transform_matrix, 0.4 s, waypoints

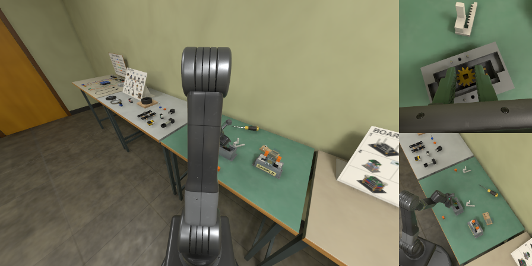R 518 -152 72, 34 -46 -82, -81 -59 0, 26. Base. Camera -82 1 618, 79 1 -61, 1 -100 0
matrix: 0.486 -0.806 0.339 0.518 -0.661 -0.592 -0.461 -0.152 0.572 0.000 -0.820 0.072; gripper: 0.026
base: 0.000 0.000 0.000

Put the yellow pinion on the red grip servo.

matrix: 0.487 -0.805 0.339 0.518 -0.661 -0.593 -0.460 -0.151 0.571 0.000 -0.821 0.063; gripper: 0.000
